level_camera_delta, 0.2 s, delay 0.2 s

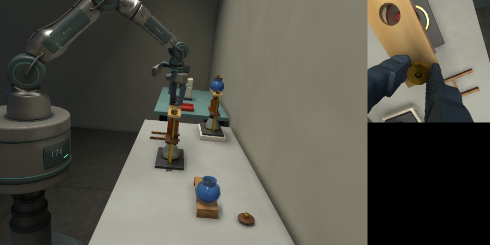R -22 298 1310, -1 100 -1, -76 0 65, 26. Base. Camera 557, 3 29 96, 100 -10 0

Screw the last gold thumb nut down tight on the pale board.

R511501504500609499488 B500500500
